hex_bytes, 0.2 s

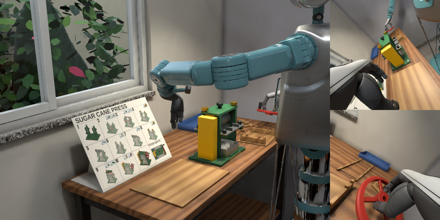R 555 548 1959, -28 95 -13, -77 -14 62, 26, tips 20 27 124, 16 68 125, 2 67 124. L 32 394 1299, 0 100 0, -28 0 -96, 60, tips 15 -9 124, 21 -85 125, 4 -84 125. Base. Camera 647, -1 26 97, 100 2 0

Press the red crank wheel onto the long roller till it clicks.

95E8237877F49E4843DFD8008008007FF7F27FB8008008008008008008008008005EA800800800800800800800800800800800800
